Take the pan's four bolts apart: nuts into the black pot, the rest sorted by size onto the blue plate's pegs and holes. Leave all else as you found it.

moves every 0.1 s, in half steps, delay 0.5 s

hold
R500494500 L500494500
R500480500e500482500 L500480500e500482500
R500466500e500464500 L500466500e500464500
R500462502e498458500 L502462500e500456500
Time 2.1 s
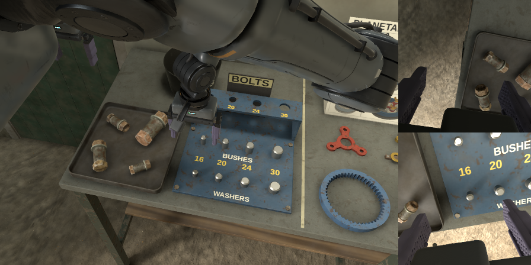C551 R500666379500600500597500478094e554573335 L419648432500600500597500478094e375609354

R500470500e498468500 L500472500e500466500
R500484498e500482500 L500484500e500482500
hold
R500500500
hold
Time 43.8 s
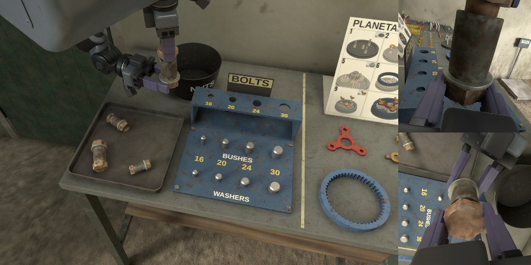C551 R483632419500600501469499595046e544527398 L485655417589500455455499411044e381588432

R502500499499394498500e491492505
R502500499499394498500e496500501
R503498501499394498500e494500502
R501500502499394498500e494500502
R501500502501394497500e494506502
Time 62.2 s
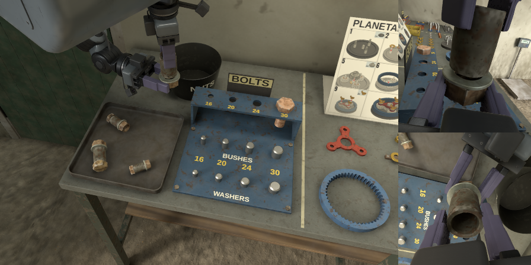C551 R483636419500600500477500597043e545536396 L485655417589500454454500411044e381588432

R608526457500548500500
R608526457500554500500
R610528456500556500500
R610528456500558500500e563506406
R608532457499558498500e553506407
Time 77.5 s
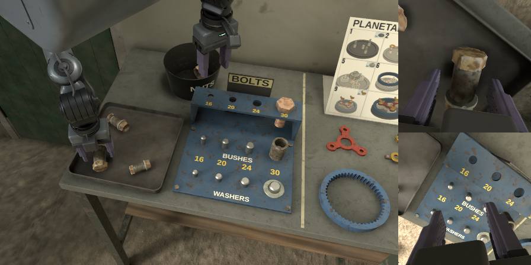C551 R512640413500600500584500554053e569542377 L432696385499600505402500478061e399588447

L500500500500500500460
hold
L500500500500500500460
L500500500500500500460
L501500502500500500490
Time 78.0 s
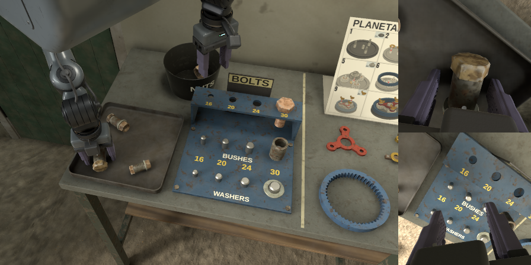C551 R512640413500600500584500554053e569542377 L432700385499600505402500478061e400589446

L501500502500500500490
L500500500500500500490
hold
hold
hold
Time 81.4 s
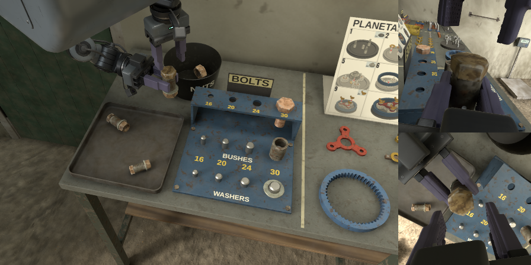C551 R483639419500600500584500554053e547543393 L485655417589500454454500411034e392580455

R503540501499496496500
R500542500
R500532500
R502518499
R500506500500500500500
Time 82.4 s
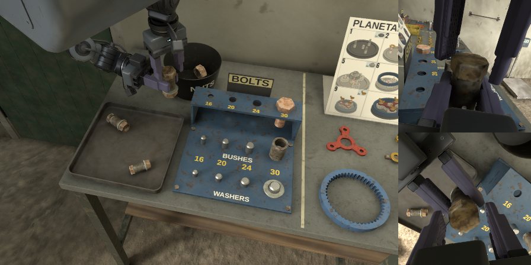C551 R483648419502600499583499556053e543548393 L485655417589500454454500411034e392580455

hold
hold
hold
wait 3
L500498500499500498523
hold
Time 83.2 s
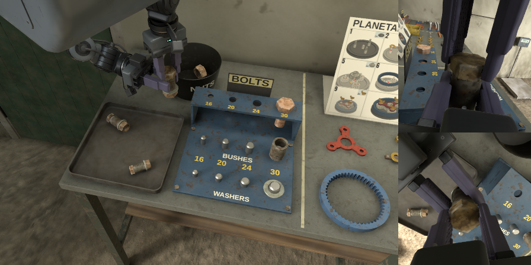C551 R483648418501600499583499556036e543548393 L485655417589500454454500411034e392580455

L500498500500500500500
hold
hold
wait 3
R501478502500520500500
R499462503501542502500e513490500
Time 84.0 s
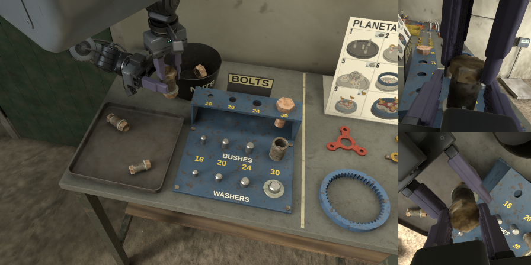C551 R483648418502600499583499556036e542548393 L485655417589500454454500411057e392580455

R499458503503550501500e513482501
R500460500503550501500e509470507
R500460500501546502500e508474505
R500464500500538500500e507474506
R500476500500522500500e502480506
Re501492502
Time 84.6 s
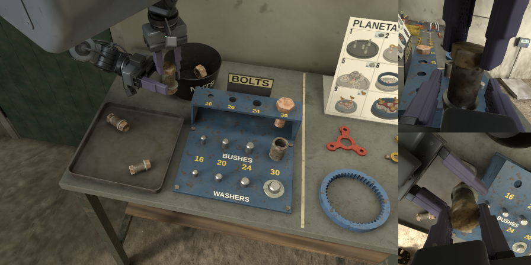C551 R483644419501600499593499537036e544547393 L485655417589500454454500411057e392580455

hold
hold
R498498501500504500500
R497498499500506500500 L500500500500500500460
L500500500500500500460
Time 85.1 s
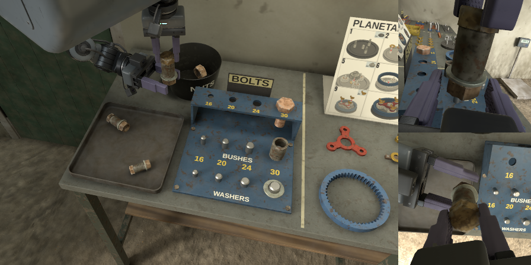C551 R483636419500600500600500506036e546541394 L485655417589500454454500411057e392580455

L501500502500500500460
L501500502
L500500500500500500460
L500500500500500500490
L500500500500500500490
L500500500500500500490
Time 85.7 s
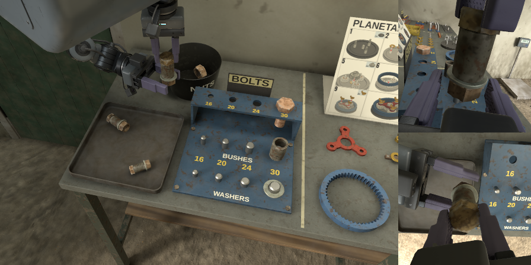C551 R482636418500600500600500503036e546542394 L485655417589500454454500411057e392580455

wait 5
R500496500500456500500
R500496500500412500500e496468512
R500496500500394500500
R500496500500392500500
R500494500501392502500e492462512
R500494500500394500500e495472508
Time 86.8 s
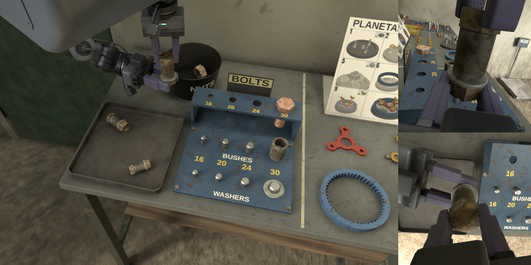C551 R482636418500600500600500503036e546542394 L485655417589500454454500411035e392580455

R500496500498394501500e499490503
R497496499498394501500e502502499
R500496500498394501500
R499496498498394501500e502498499
R499494498498394501500e504500499
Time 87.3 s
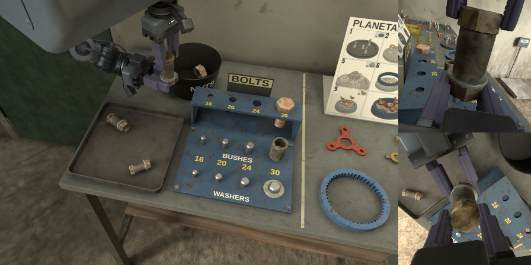C551 R482636418500600500557499582036e544533397 L485655417589500454454499411035e392580455

R499496498496394501500e502502499
R499496498496394501500e500498500
R499496498497394499500e500498500
R501496497497394499500e501506497
R501498497497394499500
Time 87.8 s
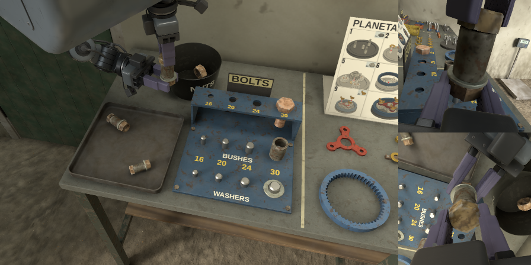C551 R482636419501600501461499592036e543531398 L485655417589500454454499411035e392580455

R501496497497392499500e500498500
R501496497497392499500
R501498497497394499500e500504500
R502496499497394499500
R501496497497394499500e498502501
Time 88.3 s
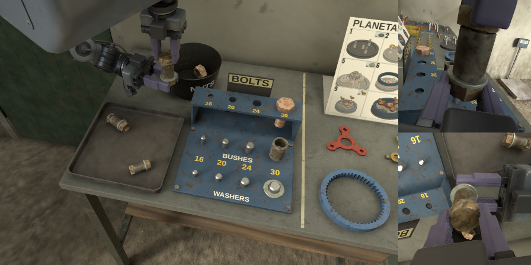C551 R482636419500600501401500517036e544532397 L485655417589499454454500411035e392580455

R502496499497394499500e496502501
R501498497497394499500e496502501 L499502503
R502496499499394498500e496498501
R502496499499394498500e496500501
R502500499499400498516
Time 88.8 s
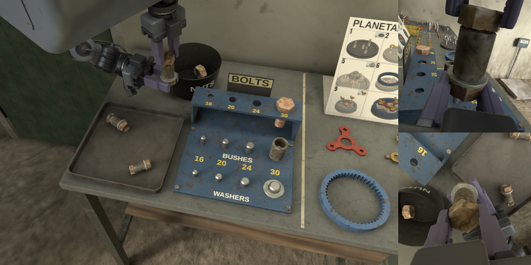C551 R482636418499600501434500425036e544531398 L485655417589500454454500411035e392580455

R502500499499438498500
hold
hold
R500500500499500498500
hold
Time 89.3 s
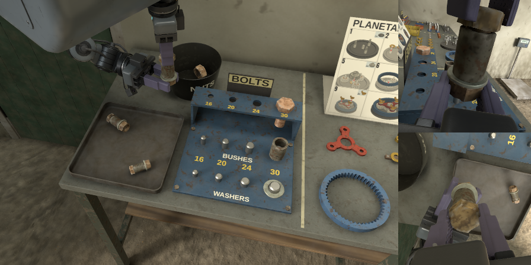C551 R482636418499600501527501404036e544531397 L486655417589500454454500411035e392580455

hold
hold
R500500500500544500500
R500500500500590500500
R500500500500606500500
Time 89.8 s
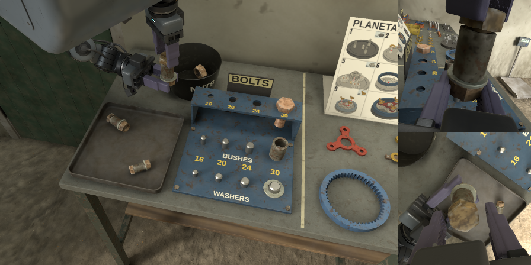C551 R482636418500600500553500415052e543529398 L485655417589501454454500411035e392580455

R501500502500606500500
R500500500500606500500
R500500500500606500500e504514494
R500500500500606500500
R501500502500606500500e500498500
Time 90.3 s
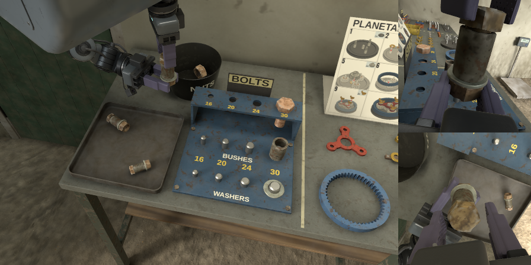C551 R482636418500600500522500402052e544533397 L485655417589500454454500411035e392580455

R500502500500606500500e500498500
R501500502502604499500e499494503
R500500500500606500500e500502500
R500498500500606500500e499494503
R500500500500606500500
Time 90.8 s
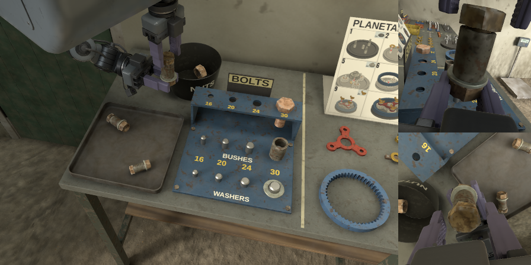C551 R482636418500600500429500429052e546540395 L485655417589500454454500411035e392580455

R501500502500606500500e498500501
R500502500500606500500e498500501
R500500500500606500500e497494503
R500500500500606500500
R501498502500606500500e498500501
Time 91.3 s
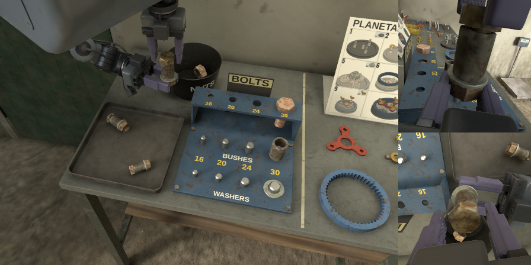C551 R482636418500600500402500522052e546539395 L485655417589500454454500411035e392580455

R500500500500606500500e498498501
R500500500500606500500e497494503
R500502500500606500500e500502500
R500500500500606500500e500500500
R500500500500606500500e500500500
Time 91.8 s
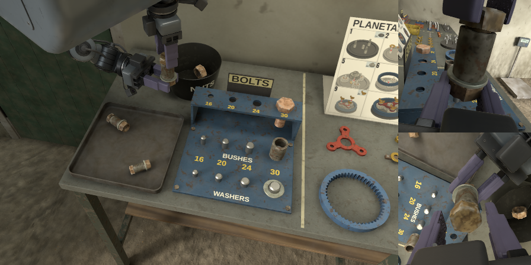C551 R482636418500600500466500594052e546540394 L485655417589500454454500411035e392580455

R501500502500606500500e497494503
R500500500500606500500
R500498500500600500500e503518492
R500500500500562500500
R501500502500522500500
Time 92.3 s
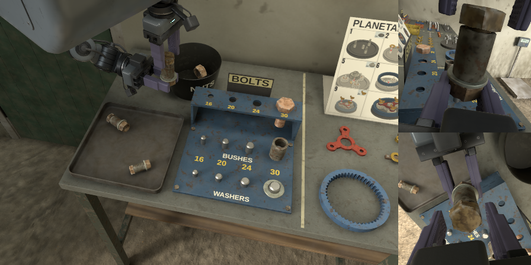C551 R482636418500600500561500579052e546539395 L485655417589500454454500411035e392580455

hold
R500500500500500500471
hold
hold
hold
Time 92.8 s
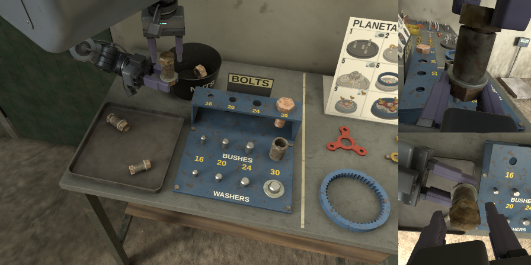C551 R482636418500600500600500504052e546541394 L485655417589500454454500411035e393580455

hold
hold
hold
hold
R500500500500454500500
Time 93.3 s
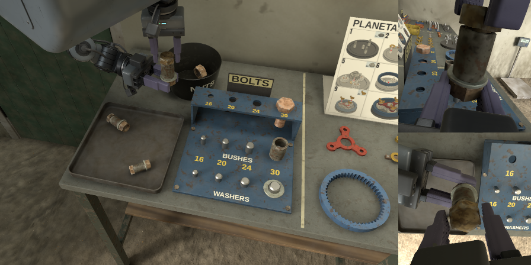C551 R482636418500600500600500502037e546542394 L485655417589500454454500411035e393580455

R500500500500410500500
R500498500500394500500e492466514
R500498500498394501500
R498500501498394501500e489460515
R497500499498394501500e491474510
R499498498498394501500e497490503
R499498498498394501500e502498499
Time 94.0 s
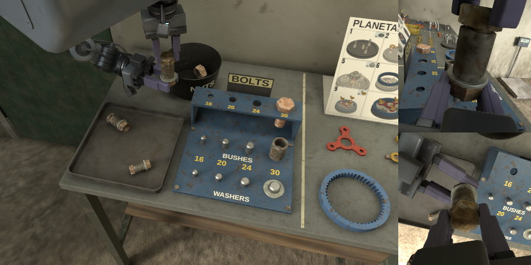C551 R482636418500600500594500535036e545539395 L485655417589500454454500411035e392580455

R499500498498394501500e500500500
R499500498498394501500e501508497
R499500498496394500500
R499500498496394500500e496502501
R499500498497394499500e503510497
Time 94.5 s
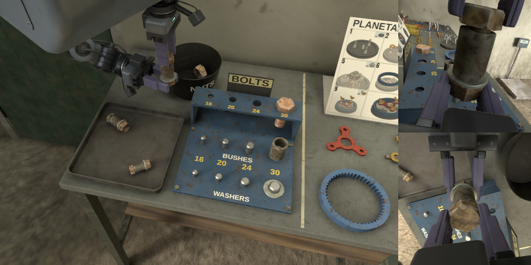C551 R482636419500600501520499598036e543531398 L485655417589500454454499411035e392580455

R500500496497394499500e503510497
R501500497497394499500
R501500497497394499500e498500501
R501500497497394499500e501510497
R501500497497394499500e498502501
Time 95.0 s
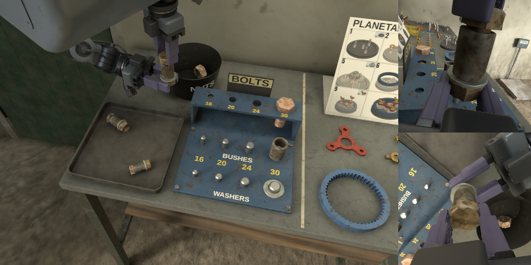C551 R482635419500600501428499569036e543531398 L485655417589499454454500411035e393580455

R501500497497392499500e498500501
R501500497499392498500e493494505
R501500497499394498500e498500501
R502500499499394498500e496500501
R502500499499394498500e496502501
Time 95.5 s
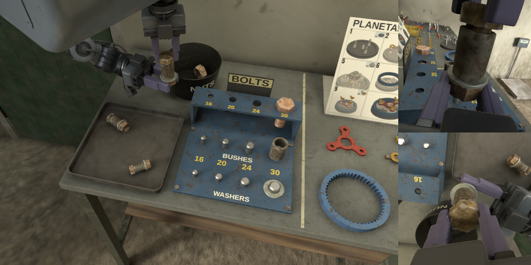C551 R482635419499600501403500477036e544532397 L485655417589500454454500411035e393580455

R502500499499394498500e496500501
R502500499499394498500e498502501
R502500499499402498516
R502500499499440498500e495492504
R502498499499478498500
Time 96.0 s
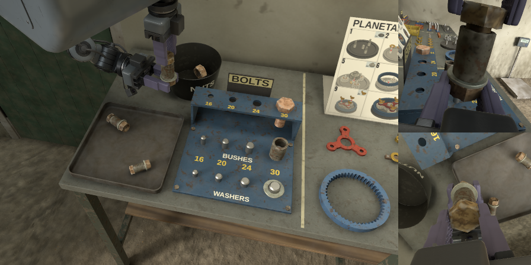C551 R482635418499600501468500405036e544531397 L485655417589500454454500411035e393580455

hold
hold
hold
hold
hold
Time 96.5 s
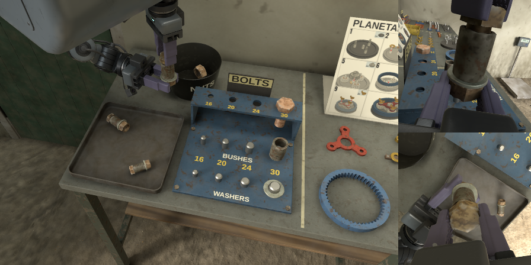C551 R482635418499600500551501414036e543530398 L485655417589500454454500411035e392580455

R501500502500544500500
R501500502500590500500
R500500500500606500500
R500500500500606500500
R500500500500606500500
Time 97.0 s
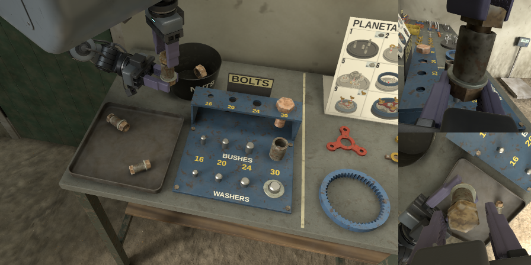C551 R482635418500600500553500415052e543530398 L485655417589500454454500411035e392580455

R500500500500606500500e504512494
R500500500500606500500e498500501
R501500502500606500500e497494503
R500500500500606500500e498500501
R500500500500606500500e498498501
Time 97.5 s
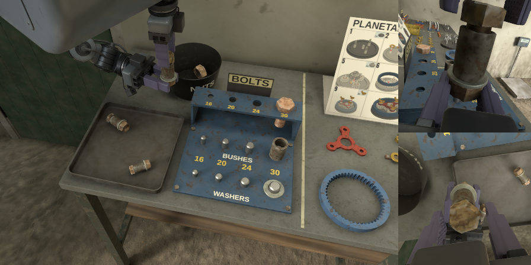C551 R482635418500600500472500404052e545537395 L485655417589500454454500411035e392580455

R500500500500606500500e500500500
R500500500500606500500e500500500
R500500500500606500500e500502500
R500500500500606500500e496500501
R500500500500606500500e498502501
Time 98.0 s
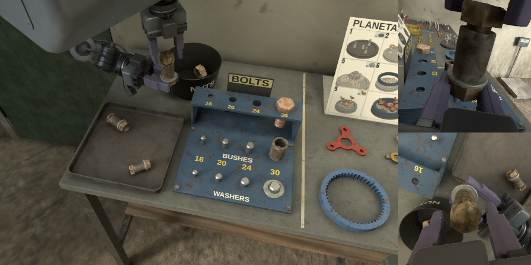C551 R482635418500600500404500472052e546538395 L485655417589500454454500411035e392580455

R501500502500606500500e495494504
R500500500500606500500e498500501
R500498500500606500500e498500501
R500500500500606500500e498502501
R501500502500606500500e498500501
